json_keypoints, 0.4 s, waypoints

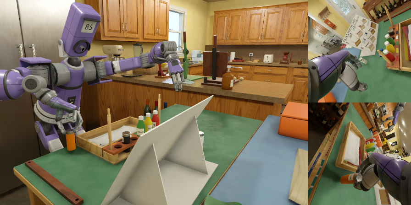R 447 -242 102, 36 -18 -92, 43 90 0, 25, tips 15 24 124, 24 64 125, 6 64 125, -10 41 57. L 650 226 234, 15 15 -98, -71 70 0, 54, tips 15 -12 124, 24 -81 126, 7 -82 125, -10 -41 66. Base. Camera 1182 -631 424, -60 76 -26, 78 62 1
{"right": {"points": [403.3, -221.1, 212.1, 437.2, -262.2, 102.3, 456.5, -222.1, 102.3], "thumb": [14.8, 24.4, 124.2], "index": [23.6, 64.3, 125.3], "middle": [6.4, 63.6, 125.5], "ring": [-9.7, 41.4, 57.0]}, "left": {"points": [632.7, 207.7, 351.6, 623.9, 252.0, 234.4, 676.7, 199.8, 234.2], "thumb": [15.1, -12.1, 124.4], "index": [23.8, -81.2, 125.5], "middle": [6.7, -81.6, 125.1], "ring": [-9.8, -40.5, 65.9]}, "base": [0.0, 0.0, 0.000]}

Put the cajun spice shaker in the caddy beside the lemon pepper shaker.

{"right": {"points": [413.8, -207.3, 252.2, 447.0, -245.7, 142.5, 462.9, -220.3, 142.5], "thumb": [16.9, 47.4, 118.2], "index": [22.6, 54.2, 122.2], "middle": [6.2, 51.5, 120.5], "ring": [-10.8, 42.6, 55.8]}, "left": {"points": [632.7, 207.5, 351.8, 624.1, 251.6, 234.5, 676.6, 199.7, 234.4], "thumb": [15.3, -12.4, 124.6], "index": [23.8, -81.4, 125.5], "middle": [6.7, -81.3, 125.5], "ring": [-9.9, -40.9, 65.7]}}
